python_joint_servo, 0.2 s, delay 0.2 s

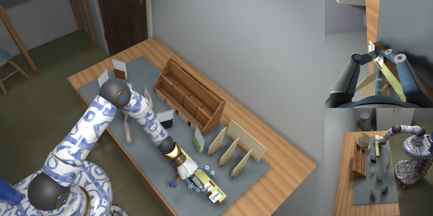R joints -16 62 -26 109 -81 35 13, 501 -255 70, 12 -83 -54, 43 54 -73, 43, tips 0 -8 147, 9 5 148, -61 35 147. Torso joints 565. Base. Camera 134 -408 1078, 41 45 -79, 74 -67 0
arm.servo_j([-0.272, 1.090, -0.453, 1.898, -1.412, 0.603, 0.232])
arm.gripper.move(0.043)
arm.move_thumb(0.000, -0.008, 0.147)
arm.move_index(0.009, 0.005, 0.148)
arm.move_middle(-0.061, 0.035, 0.147)
torso.move(0.565)
base.move(0.000, 0.000, 0.000)

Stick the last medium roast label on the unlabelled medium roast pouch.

arm.servo_j([-0.274, 1.052, -0.457, 1.917, -1.405, 0.607, 0.205])
arm.gripper.move(0.037)
arm.move_thumb(0.000, -0.008, 0.146)
arm.move_index(-0.001, 0.000, 0.141)
